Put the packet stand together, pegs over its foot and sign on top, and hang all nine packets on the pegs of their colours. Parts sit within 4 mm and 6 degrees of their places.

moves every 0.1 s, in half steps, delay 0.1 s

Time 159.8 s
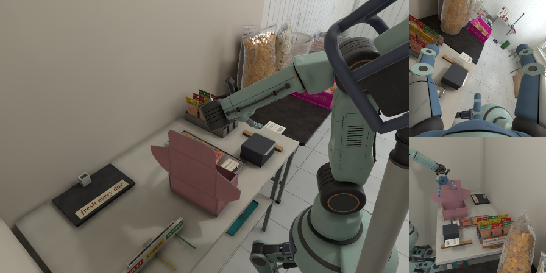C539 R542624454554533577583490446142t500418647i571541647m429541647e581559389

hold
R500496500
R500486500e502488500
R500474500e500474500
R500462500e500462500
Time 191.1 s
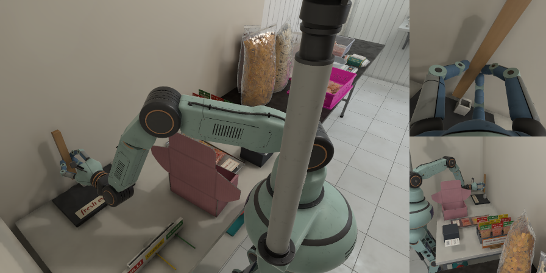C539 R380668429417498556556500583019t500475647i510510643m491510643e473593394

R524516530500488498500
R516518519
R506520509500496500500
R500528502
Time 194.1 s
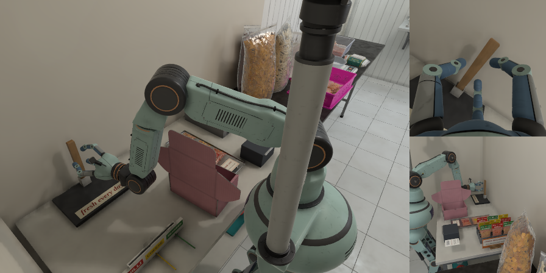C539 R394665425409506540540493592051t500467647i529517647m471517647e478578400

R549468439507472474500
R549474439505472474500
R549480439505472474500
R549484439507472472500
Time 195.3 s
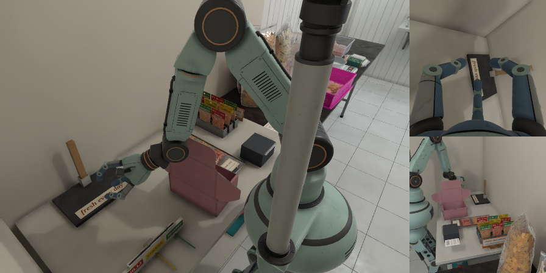C539 R430657387420559488470477592051t500467647i529517647m471517647e508538396

R569522466505472474500
R571528469507472472500
R572534473507472472500
R573540477505472474500
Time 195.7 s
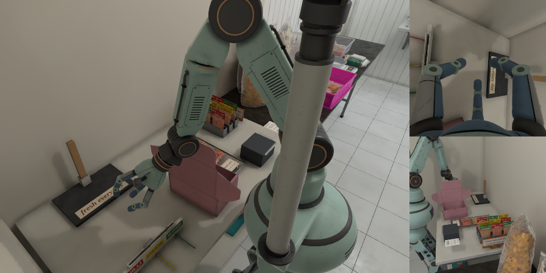C539 R446662379436573477448481583051t500467647i529517647m471517647e514534395

R573548479505474474500
R572558481507474472500
R560558484505476474500
R543548489503482483500
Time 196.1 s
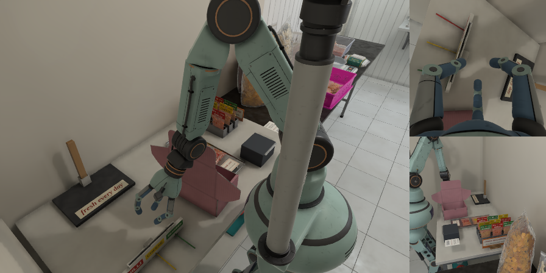C539 R462673374457585470429489570051t500467647i529517647m471517647e511535395

R525532495502488489500
R512516498
hold
hold
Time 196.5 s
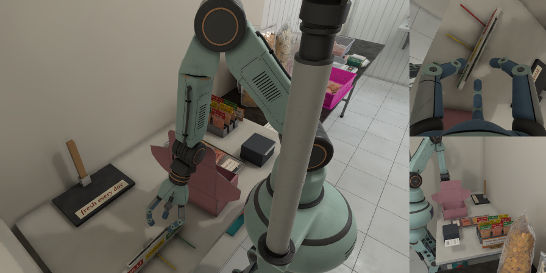C539 R469680373468589467422495563051t500467647i529517647m471517647e506539396

hold
R488520492t500506500i495497500m504497500
R478540482
R475550479500502500500t500506500m504497500
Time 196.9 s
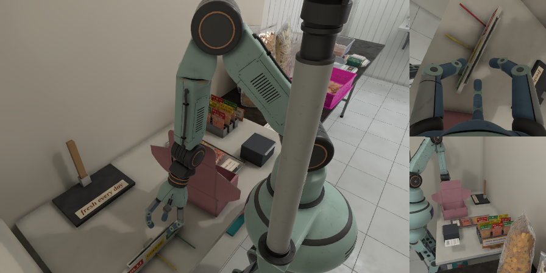C539 R467683372468589467422495563046t500470647i527516647m473516647e504540395

R475550479t500502499i498498499m502499499
R482544483t500505498i493496498m507496498
R489534488t500502499i498498499m502499499
R494516493t500505499i494497498m506497498
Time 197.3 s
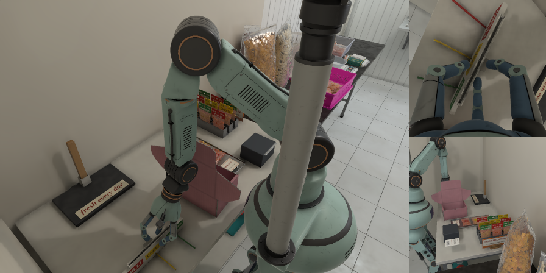C539 R463693367468589468423495563034t500475646i521512646m478512646e494550392

R500504498t500498501i502501501m499501501
hold
hold
R500500500t500504501i497498501m503498501
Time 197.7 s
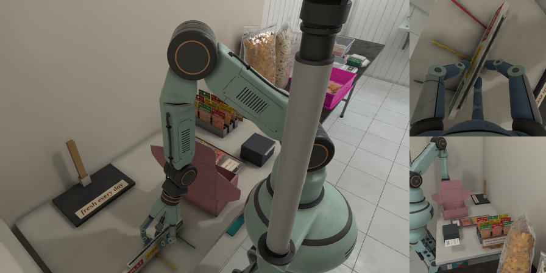C539 R463694367468589468423495563034t500475646i522512646m478512646e492552391

Rt500504500
Rt500505500i496498500m504498500
Rt500505500i495497500m505497500
Rt500505500i495497500m505497500
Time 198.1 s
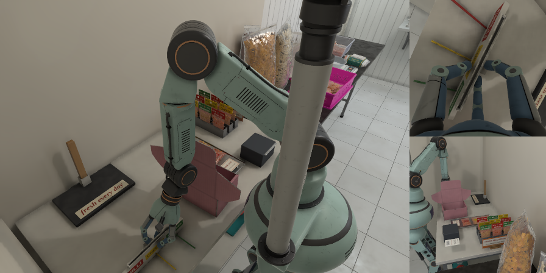C539 R462694367468589468423495563026t500479647i519511647m482511647e492552391

Rt500505500i495497500
Rt500505500i495497500m505497500
Rt500500499i494497500m505497500
Rt500499499i494496499m501500499
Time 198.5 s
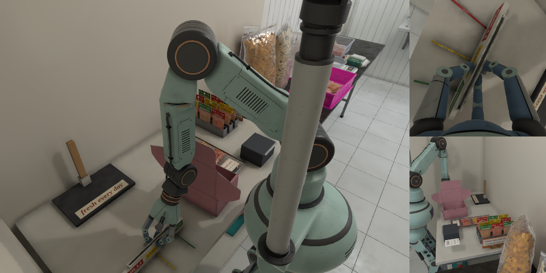C539 R462694367468589468423495563017t500483647i514509648m486508647e492552391

Ri493495499
Rt500501500i494495499
Rt500501500i494496499
Rt500503499i495496497m502498499
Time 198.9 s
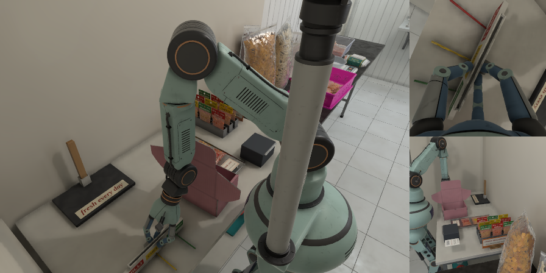C539 R462694367468589468423495563014t500481647i509506648m487508646e492552391

Rt500509496i489492492m510494495
Rt500514493i483489487m516490491
Rt500516492i483488487m516490490
R500496500t500516492m512492492
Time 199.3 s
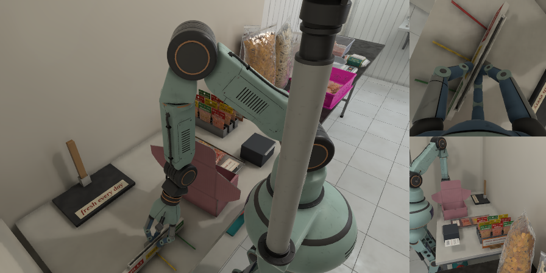C539 R463695367468589468423495563007t500482646i504505645m492505644e492552391

R500478500i486488489m513492491
R500458500
R500436500i487487490m513492492
R499422504502500502500
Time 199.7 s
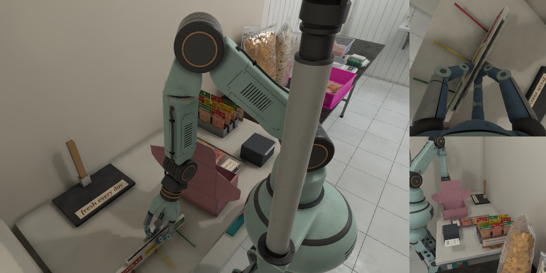C539 R463688367468589468423495563006t500482646i504505645m493505644e496548391

R488416519511498506500
R477420535518496511500
R468432543525492513500
R464446544529486514500
